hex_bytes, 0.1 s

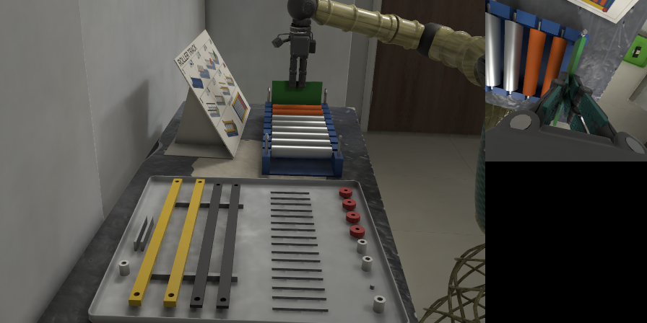R 175 450 1614, -1 100 0, 6 0 100, 6. Base. Camera 1335, 0 41 91, 100 -1 0

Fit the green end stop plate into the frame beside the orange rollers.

800800800800800800FF5800800800
